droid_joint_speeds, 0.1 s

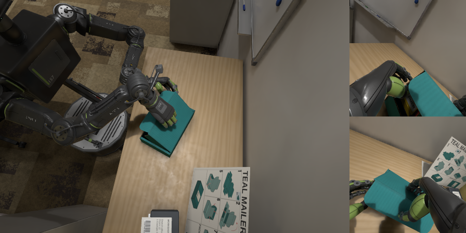R joints 89 4 -58 58 53 -97 54, 612 -1 963, -19 13 -97, 97 -11 -20, 67, tips 15 7 125, 21 88 125, 4 90 125, -12 86 121, -28 88 109. L joints 61 30 -69 109 -3 -91 153, 613 112 913, 84 -38 -39, -41 -91 2, 12, tips 16 -35 124, 23 -59 126, 4 -65 124, -12 -61 121, -28 -59 109. Torso joints 289. Base. Camera 747 -278 1689, -11 36 -93, 93 38 4

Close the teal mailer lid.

[0.00, 0.00, 0.00, 0.01, 0.00, -0.01, 0.01, 0.48, 0.000, 0.000, 0.000, 0.000, 0.000, 0.000, 0.000, 0.000, 0.000, 0.000, 0.000, 0.000, 0.000, 0.000, 0.000, -0.12, 0.14, 0.00, 0.32, -0.11, -0.04, 0.05, 0.74, -0.005, 0.014, 0.000, 0.000, 0.000, 0.000, 0.000, 0.000, 0.000, 0.000, -0.027, -0.001, 0.000, -0.024, 0.001, 0.000, 0.000, 0.000, 0.00]
